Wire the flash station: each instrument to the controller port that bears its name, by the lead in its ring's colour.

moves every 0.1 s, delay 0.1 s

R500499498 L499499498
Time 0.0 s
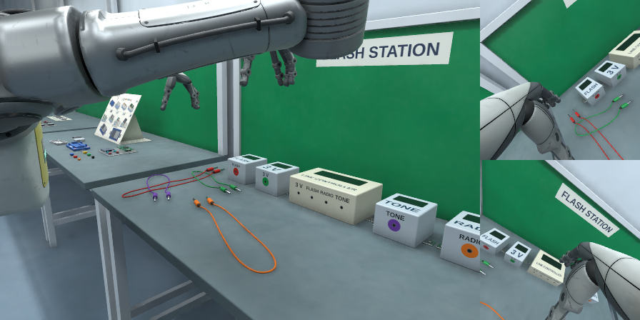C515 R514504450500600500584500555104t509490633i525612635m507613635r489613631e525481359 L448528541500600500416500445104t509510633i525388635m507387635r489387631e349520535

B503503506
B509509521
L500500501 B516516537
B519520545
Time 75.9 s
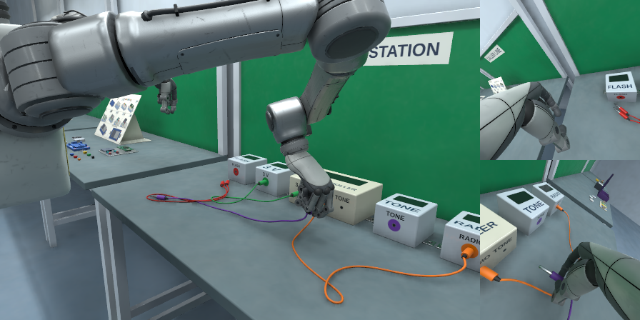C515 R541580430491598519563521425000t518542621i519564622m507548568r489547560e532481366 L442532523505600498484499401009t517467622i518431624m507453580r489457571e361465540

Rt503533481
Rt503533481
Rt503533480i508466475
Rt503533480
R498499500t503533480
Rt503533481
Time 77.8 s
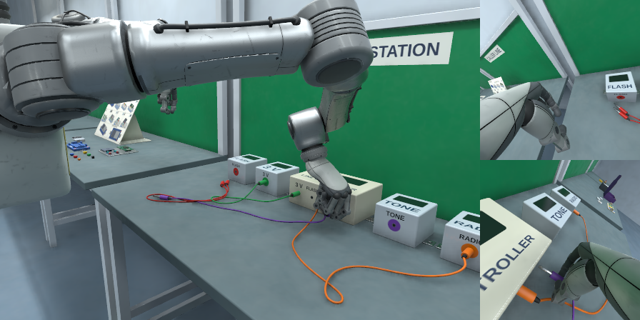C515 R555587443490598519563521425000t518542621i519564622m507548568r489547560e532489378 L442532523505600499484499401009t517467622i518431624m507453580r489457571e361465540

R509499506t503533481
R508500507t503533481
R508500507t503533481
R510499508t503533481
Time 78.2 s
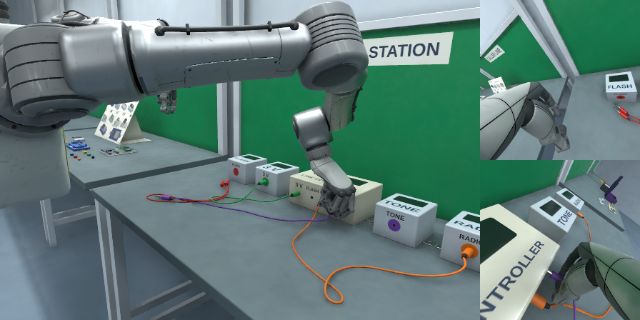C515 R559587446490598519563521425000t518542621i519564622m507548568r489547560e532491381 L442532523505600499484499401009t517467622i518431624m507453580r489457571e361465540

R510500508t503533481
R510500508t503533481
R508500506t503533481
R506500505t503533481
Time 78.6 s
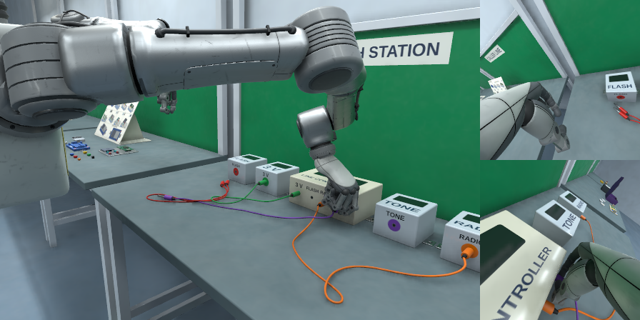C515 R562587448490598519563520425000t518542621i519564622m507548568r489547560e532492384 L442532523505600499484499401009t517467622i518431624m507453580r489457571e361465540

R506500504t504534480i508467476
R506500504501499500500t504534480
Rt504534480
Rt504534480
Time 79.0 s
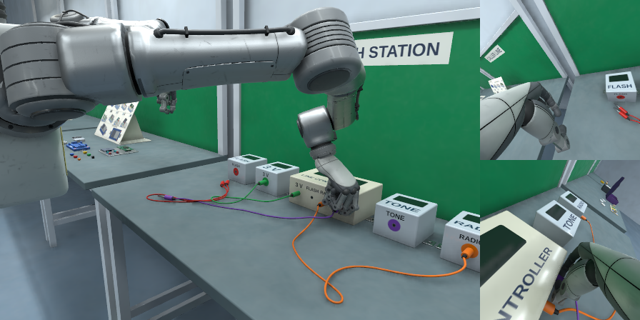C515 R562587448490598519563521426000t518542621i519564622m507548568r489547560e531493384 L442532523505600499484499401009t517467622i518431624m507453580r489457571e361466540

Rt504534480
Rt504534480
R502500501t504534480
R498500498t504534480
R498501498500500500500t504533480
Rt504533480
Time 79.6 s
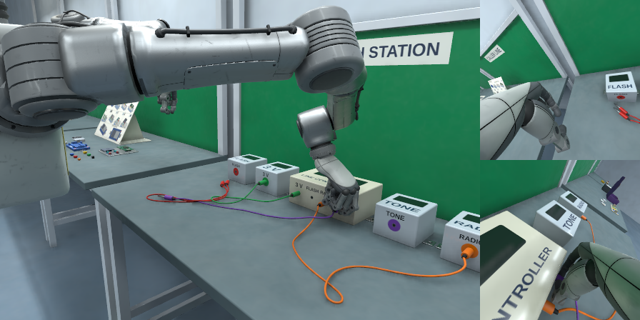C515 R562587448491598520563521426000t518542620i519565622m507548568r489547560e532492383 L442532523505600498484499401009t517467622i518431624m507453580r489457571e361466540

Rt504533481
Rt504533481
Rt503526487i506473484
Rt501509496i502490496
Rt500500499i500500501
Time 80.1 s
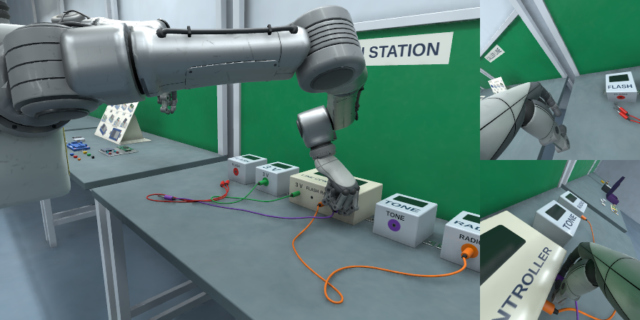C515 R562587448491598519563521426000t518541621i519564622m507548568r489547560e532492383 L442532523505600499484499401009t517467622i518431624m507453580r489457571e361465540

R499501500t500500499i500501500
Rt500500499
Ri500500499
Rt500498500i500501499
hold
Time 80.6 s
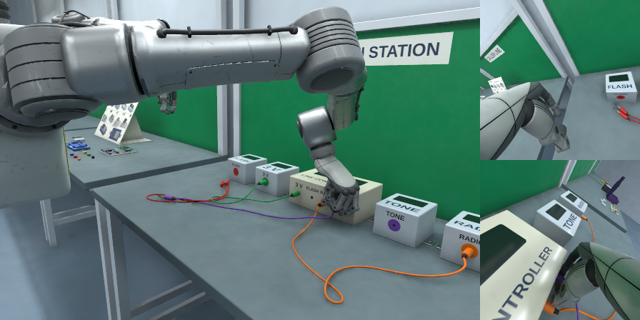C515 R562587448490598519563521426003t518539620i519567622m507548568r489547560e532492383 L442532523505600498484499401009t517467622i518431624m507453580r489457571e361465540

R499497498t500499501i500501500
R496487494
R491475490
R478469487500496500500t500497501i500500501m500499505r500498505e499474485
R465470488499492500500t499496501m500500506r500497507
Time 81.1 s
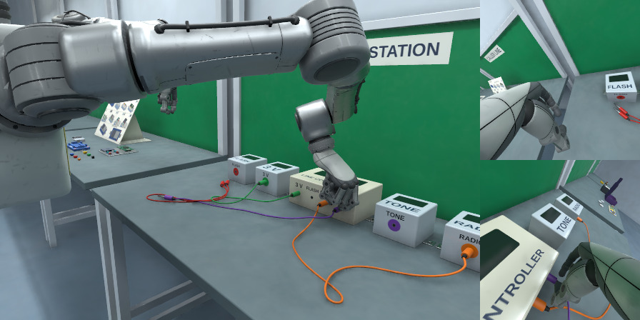C515 R559581446491598519564521426004t518538621i519568622m507548568r489547560e532489380 L442532523505600498484499401009t517467622i518431624m507453580r489457571e361465540

R453481499498485499500t499495501m500501508r500497507
R447493513498479499500i499501501m500500507r500499506
R444501522498475498500m500499504
R444502525498472498500m500499503r500500503
